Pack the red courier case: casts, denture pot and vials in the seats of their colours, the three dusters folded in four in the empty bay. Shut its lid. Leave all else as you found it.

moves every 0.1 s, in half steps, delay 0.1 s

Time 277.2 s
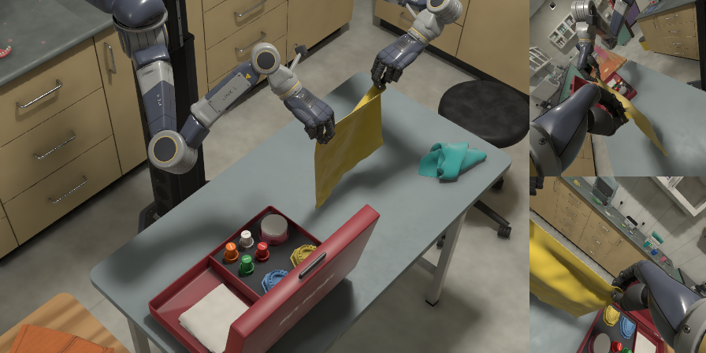C547 R535805564515599494582484445000t516545622i524555625m506552623r490543556l478542551e449801546 L576803611484598491581518555000t518456622i524443625m506444625r490457556l478458551e571779690

L500506500
hold
hold
hold
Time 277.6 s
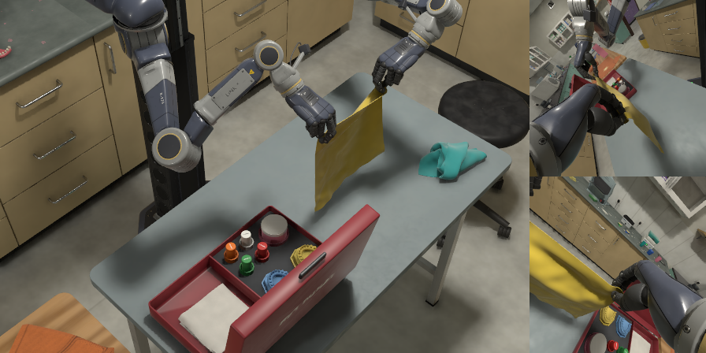C547 R536804564514599490581483443000t516545622i524555625m506552623r490543556l478542551e451799546 L577805611486599491582517555000t518456622i524443625m506444625r490457556l478458551e571780690

hold
L497498500
hold
L496496501
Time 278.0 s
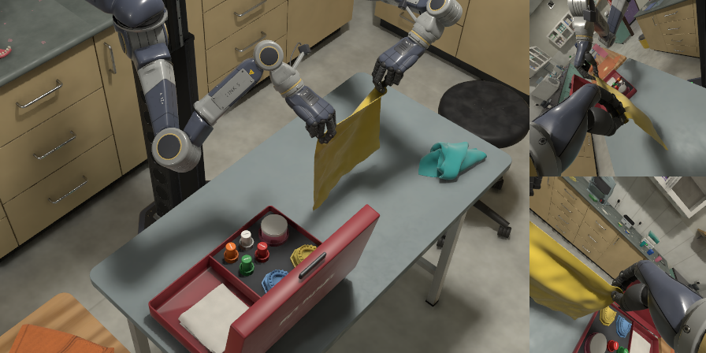C547 R536804564514599490581483444000t516545622i524555625m506552623r490543556l478542551e451799546 L577805611486599491582517555000t518456622i524443625m506444625r490457556l478458551e571780690

hold
hold
hold
L497500500
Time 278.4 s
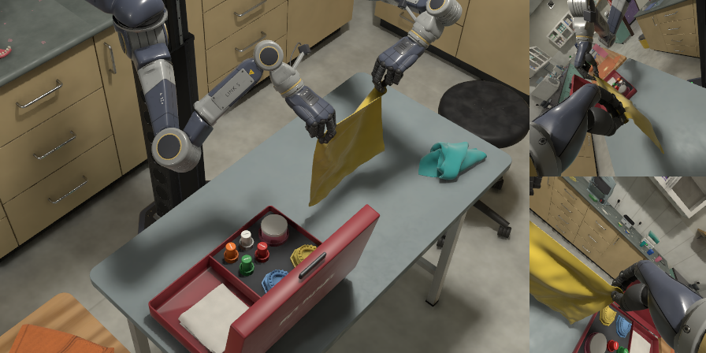C547 R536805564514599490581483444000t516545622i524555625m506552623r490543556l478542551e451799546 L577805611486599491582517555000t518456622i524443625m506444625r490457556l478458551e571780690

hold
hold
hold
hold
